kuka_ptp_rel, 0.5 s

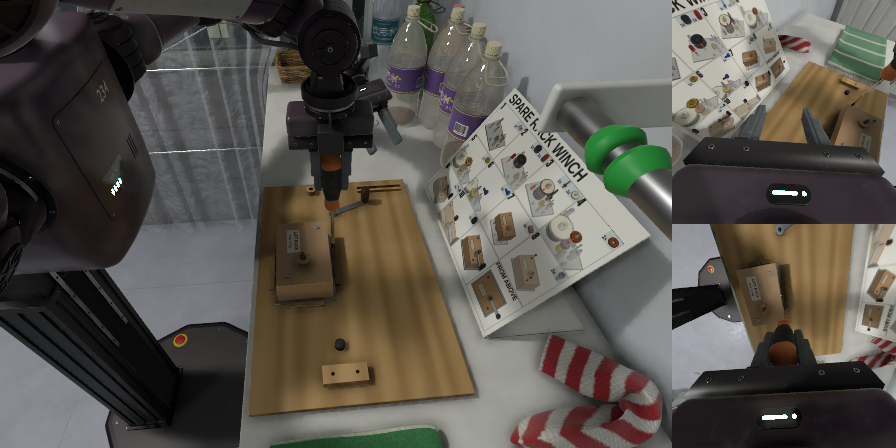R joints 145 11 -123 102 -58 48 -88, 442 -25 267, 1 0 -100, 100 -6 1, 29. L joints 93 71 -94 109 -33 19 -103, 559 149 213, 40 -74 -54, -88 -47 -1, 52. Torso joints 722. Base. Camera 411 -460 626, 6 69 -72, 100 -9 0

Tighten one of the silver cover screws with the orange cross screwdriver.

R: PTP_REL {A1 5.49, A2 7.87, A3 1.88, A4 17.48, A5 5.01, A6 -3.26, A7 -30.82}
R: GRIP(0.0)
L: PTP_REL {A1 1.85, A2 -2.27, A3 -0.05, A4 -4.30, A5 -5.05, A6 2.91, A7 -2.02}
SET_torso({t1 0.9})
